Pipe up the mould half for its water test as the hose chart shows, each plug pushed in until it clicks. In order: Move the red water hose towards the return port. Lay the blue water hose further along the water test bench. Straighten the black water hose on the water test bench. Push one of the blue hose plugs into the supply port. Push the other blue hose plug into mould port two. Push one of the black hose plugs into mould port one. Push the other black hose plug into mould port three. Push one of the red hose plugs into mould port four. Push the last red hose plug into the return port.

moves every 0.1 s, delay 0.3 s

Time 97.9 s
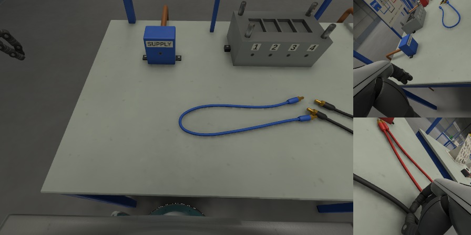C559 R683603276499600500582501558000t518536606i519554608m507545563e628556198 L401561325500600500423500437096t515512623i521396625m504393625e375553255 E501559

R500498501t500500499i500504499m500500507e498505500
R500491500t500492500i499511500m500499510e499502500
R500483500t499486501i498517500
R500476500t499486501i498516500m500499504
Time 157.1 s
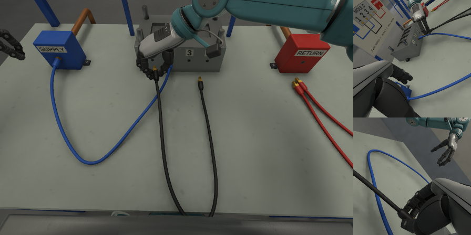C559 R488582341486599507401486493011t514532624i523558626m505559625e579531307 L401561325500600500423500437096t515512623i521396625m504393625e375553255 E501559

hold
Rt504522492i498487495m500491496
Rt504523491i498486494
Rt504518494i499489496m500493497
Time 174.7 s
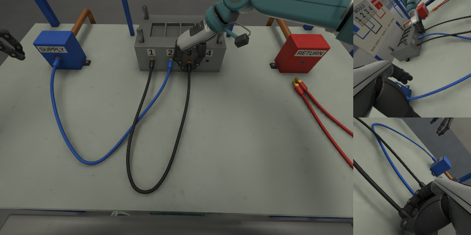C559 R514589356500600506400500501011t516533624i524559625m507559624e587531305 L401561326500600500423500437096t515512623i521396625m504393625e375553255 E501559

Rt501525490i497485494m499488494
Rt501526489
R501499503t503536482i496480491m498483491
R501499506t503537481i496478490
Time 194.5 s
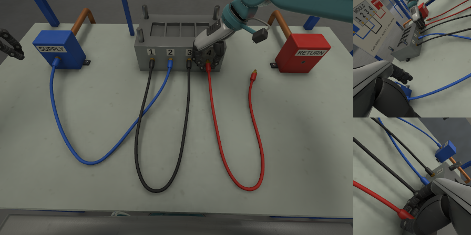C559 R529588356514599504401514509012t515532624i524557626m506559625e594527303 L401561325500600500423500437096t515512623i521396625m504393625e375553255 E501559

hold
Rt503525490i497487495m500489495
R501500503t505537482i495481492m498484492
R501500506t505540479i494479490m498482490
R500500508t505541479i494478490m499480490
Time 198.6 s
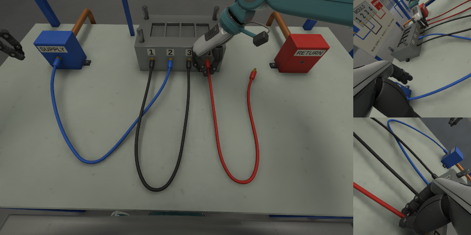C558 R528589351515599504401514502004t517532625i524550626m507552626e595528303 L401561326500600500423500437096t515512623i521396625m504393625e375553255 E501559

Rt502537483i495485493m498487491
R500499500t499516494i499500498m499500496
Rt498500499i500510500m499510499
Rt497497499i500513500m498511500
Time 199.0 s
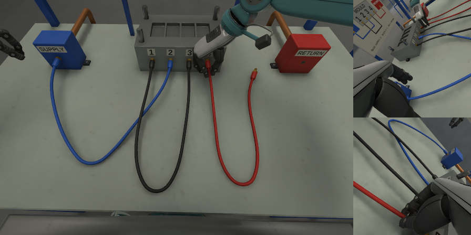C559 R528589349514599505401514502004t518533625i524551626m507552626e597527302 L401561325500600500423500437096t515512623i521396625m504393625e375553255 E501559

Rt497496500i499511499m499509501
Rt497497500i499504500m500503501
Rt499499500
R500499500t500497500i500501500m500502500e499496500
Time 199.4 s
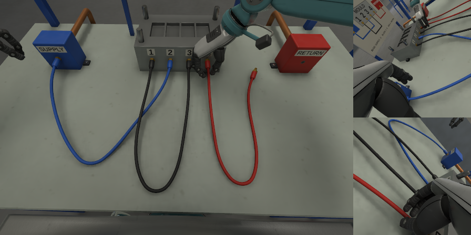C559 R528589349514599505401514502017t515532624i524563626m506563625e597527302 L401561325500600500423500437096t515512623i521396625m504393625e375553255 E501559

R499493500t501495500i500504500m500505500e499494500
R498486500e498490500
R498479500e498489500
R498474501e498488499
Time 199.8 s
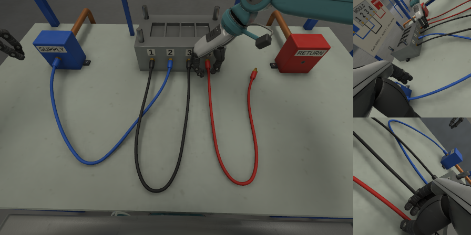C559 R528587350514599506401514502022t515528624i523565625m506566625e596526302 L401561325500600500423500437096t515512623i521396625m504393625e375553255 E501559

R499478502
R500484503
R500493502
R500497501
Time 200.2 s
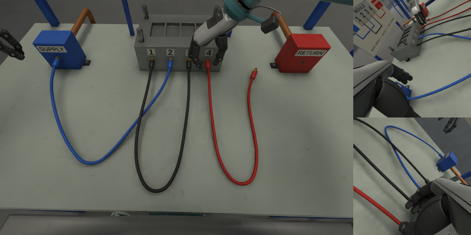C559 R527578350514599505401514502027t515526624i523568626m506568626e596521301 L401561325500600500423500437096t515512623i521396625m504393625e375553255 E501559

hold
hold
hold
hold
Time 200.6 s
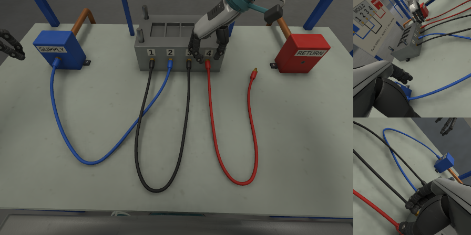C559 R527576351514599505401514502027t515526624i523568626m506568626e595521301 L401561325500600500423500437096t515512623i521396625m504393625e375553255 E501559

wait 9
B500497500
B500488500
B499475500
B499463500
B500453499
B500446499
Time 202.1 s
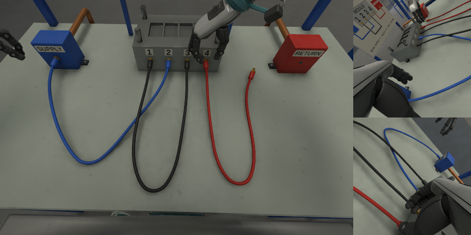C559 R527576350515599505401515502027t515526624i523568626m506568626e596520301 L402562326500600500423500437096t515512623i521396625m504393625e376553255 E501559

R501501500 B500441500
B499438500
B499438500
B500441500
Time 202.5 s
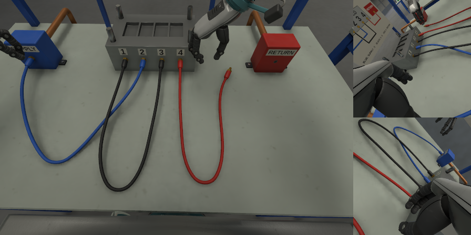C559 R527576350514599505401514502027t515526624i523568626m506568626e595521301 L402561325500600500423500437096t515512623i521396625m504393625e375553254 E501559

B500446500
B500453499
B499462499
B499472500
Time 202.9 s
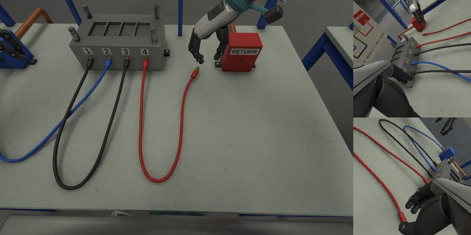C559 R527576350514599505401514502027t515526624i523568626m506568626e595521301 L401561325500600500423500437096t515512623i521396625m504393625e375553254 E501559

B500484500
hold
hold
hold
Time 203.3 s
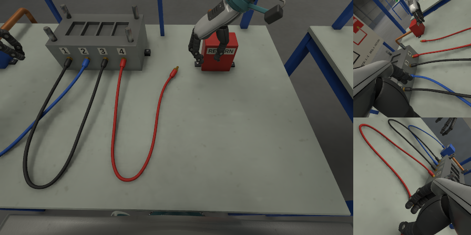C559 R527576350514599505401514502027t515526624i523568626m506568626e595521301 L401561325500600500423500437096t515512623i521396625m504393625e374553255 E501559

hold
hold
hold
hold
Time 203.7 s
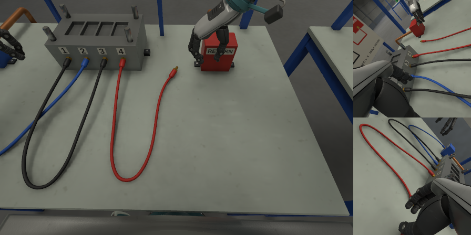C559 R527576350514599505401514502027t515526624i523568626m506568626e595521301 L401561326500600500423500437096t515512623i521396625m504393625e375553255 E501559

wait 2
R494503503500503501500
R487506507501507502500
R481509511501511504500
R477510512501513505500
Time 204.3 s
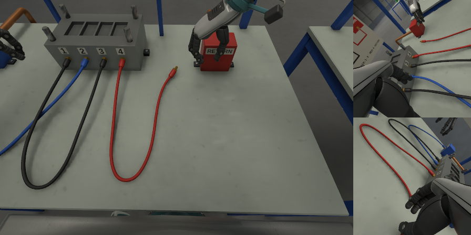C559 R527576351514599505401514503027t515526624i523568626m506568626e595521302 L401561325500600500423500437096t515512623i521396625m504393625e375553255 E501559

R476511513502514504500
R476511514502514504500
R476511513503513505500e485501505
R477510512503513504500e484498504
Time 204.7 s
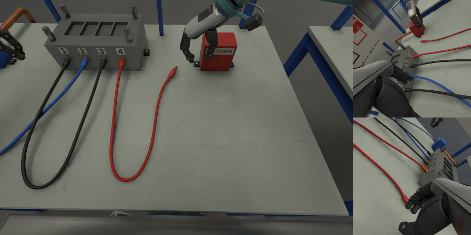C559 R518580355510599504402509519027t515526624i523568626m506568626e589523304 L401561325500600500423500437096t515512623i521396625m504393625e375553255 E501559

R481508510502511503500e484497504
R486506508502508503500e489500503
R493503504
hold
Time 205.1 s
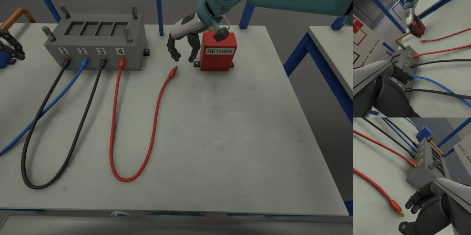C559 R508584361505600506408502538027t515526624i523568626m506568626e582523306 L401561326500600500423500437096t515512623i521396625m504393625e375553255 E501559

hold
R500500500
hold
hold
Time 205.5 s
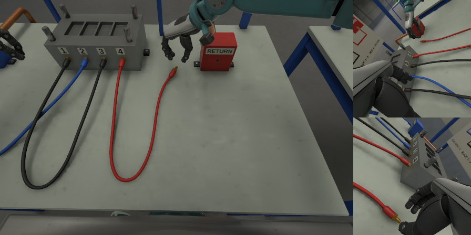C559 R505585362503600507410500543027t515526624i523568626m506568626e581523306 L401561325500600500423500437096t515512623i521396625m504393625e375553255 E501559

R497505498
R492512496501500499500
R489521494
R489526493
R493525495
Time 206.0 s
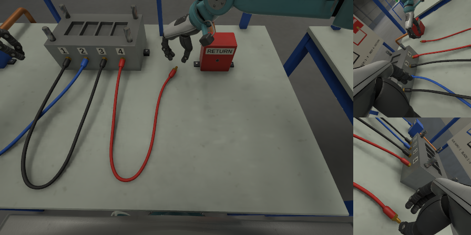C559 R504587362503600507410500543027t515526624i523568626m506568626e580524307 L401561325500600500423500437096t515512623i521396625m504393625e375553255 E501559

R497520498
R500512500e497503501
R500505500
hold
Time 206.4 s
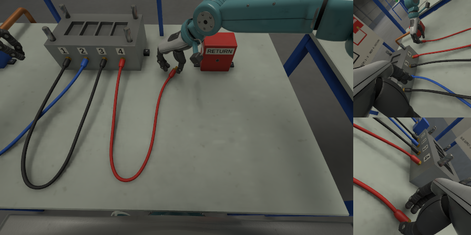C559 R501597359504600508410500543027t515526624i523568626m506568626e577528307 L401561325500600500423500437096t515512623i521396625m504393625e375553255 E501559

Rt500501500i501499500m500498500
Rt500505500i501495500m500494500
hold
Rt500504500i500494500m500494500
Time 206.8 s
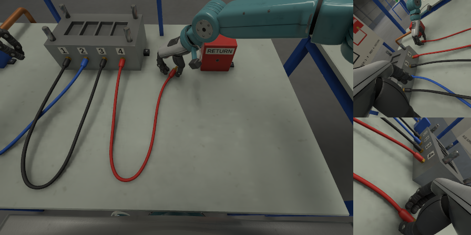C559 R500599360504600508410500543027t515526624i523567625m506568626e577528308 L401561325500600500423500437096t515512623i521396625m504393625e375553255 E501559

Rt500503501i500494500m500494500
Rt500503501i500494500m500494500
Rt500499500i500493499m500499499
Ri499493499
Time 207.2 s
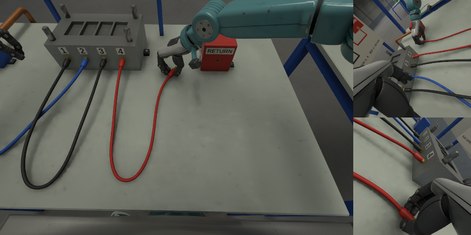C559 R500598360503600508410499543016t515530624i524562626m506561626e577528308 L401561325500600500423500437096t515512623i521396625m504393625e375553255 E501559

Rt500507498i499497499m500497499
Rt501519495i498494498m500491497
Rt503529490i497489496m499487495
Rt504532487i497486494m499485493
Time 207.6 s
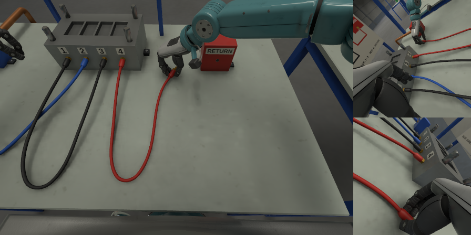C559 R500598360503600508410500543014t515529625i524558626m506559625e577528308 L401561325500600500423500437096t515512623i521396625m504393625e375553255 E501559

Rt504530488i497485494
hold
hold
hold
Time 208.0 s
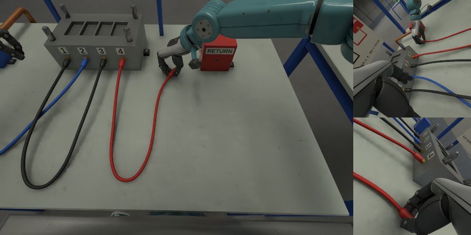C559 R500599359504600508410500543011t515533625i524558626m508558625e577528308 L401561325500600500423500437096t515512623i521396625m504393625e375553255 E501559

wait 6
Ri498486494m497485492
R502499500
R505488498500499499500
R512478495499496498500
R528477488497490495500
R541482482496486493500
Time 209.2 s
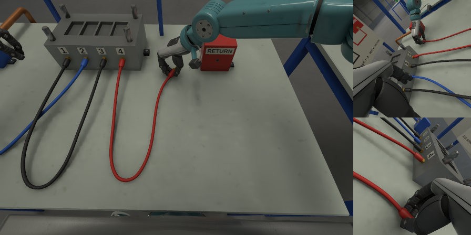C559 R501598359504600508410500543011t515532625i524558625m505558625e578527307 L401561325500600500423500437096t515512623i521396625m504393625e375553254 E501559

R546487479496484492500e534493488
R547490478496483492500e532493487
R547491479496483492500e529494487
R543494483496485492500
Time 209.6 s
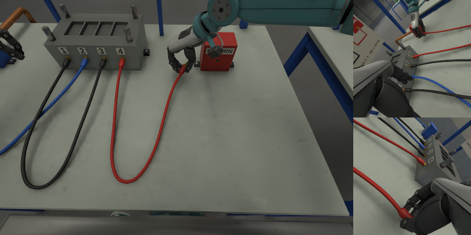C559 R514589353510599506404508528011t516532625i524558625m504557625e590523304 L401561325500600500423500437096t515512623i521396625m504393625e375553254 E501559

R532499492498489494500t501530487m501487493
R519503499499493496500
R509503501
R502501501499499498500
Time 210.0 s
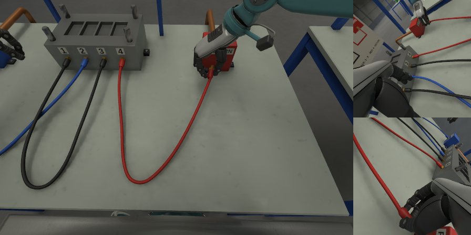C559 R533586346520598505402520506011t517532625i524559625m504556625e601522299 L401561325500600500423500437096t515512623i521396625m504393625e375553255 E501559

R500500500499500499500
Rt499530488
hold
hold
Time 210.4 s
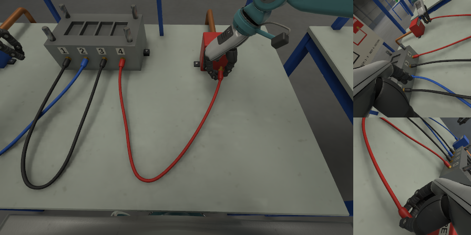C559 R537587346523597505403523501011t517532625i525559626m506556625e601522299 L401561325500600500423500437096t515512623i521396625m504393625e375553255 E501559

R500501503500497500500
R500502506500494500500
R500503509500492500500
R500503512500491500500
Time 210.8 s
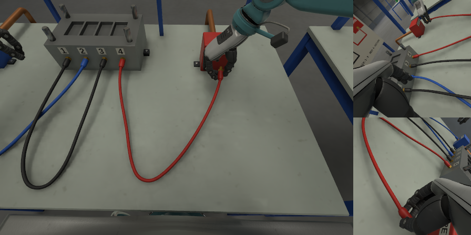C559 R537587346523597505403523501011t517532625i524559625m506556625e601523299 L401561325500600500423500437096t515512623i521396625m504393625e375553255 E501559

R500503512500493500500
R500501510
R500500505
hold
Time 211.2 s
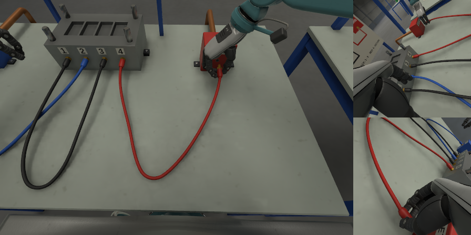C559 R537588350522597507403523490011t517532625i524559625m506556625e596526301 L401561325500600500423500437096t515512623i521396625m504393625e375553255 E501559

R500500500
hold
Rt498530488i497486495
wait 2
R500500502500498500500
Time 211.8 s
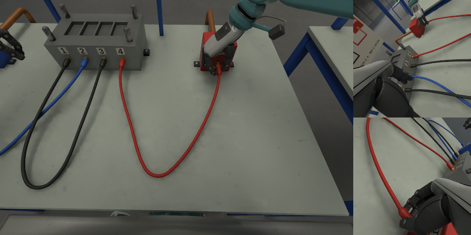C559 R537589352522597508403523489011t517532625i524559625m506556625e595526302 L401561325500600500423500437096t515512623i521396625m504393625e375553255 E501559

R501500504501497500500
R501500504
R500499504
R500500504
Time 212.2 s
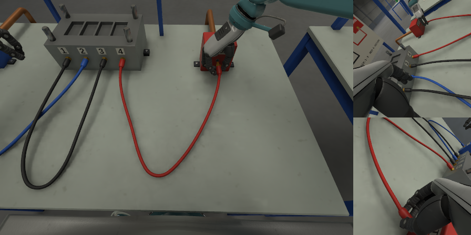C559 R537589353522597509403523487011t516532625i524559626m506556625e595527302 L401561325500600500423500437096t515512623i521396625m504393625e375553255 E501559

R500500505
R500500505
R500500505
hold
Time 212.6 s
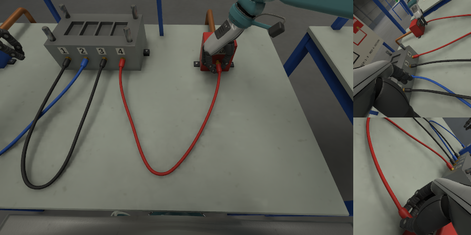C559 R537589355522597509403523487011t516532625i524559626m506556625e594527303 L401561325500600500423500437096t515512623i521396625m504393625e375553255 E501559

hold
R500500502
hold
hold
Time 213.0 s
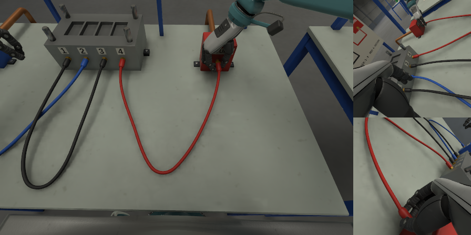C559 R537589356522597509403523487011t516532625i524559626m506556625e593527303 L401561325500600500423500437096t515512623i521396625m504393625e375553255 E501559

R500500504t497530487
R500500507t499540480i496480491m499482490
R500500508t500542478i496479491e493497502
R500500507t499533485i497484493m499485492e494497502
R500499504t499512497i498495499m501495498
R500500501t499500500i498501500m502501500
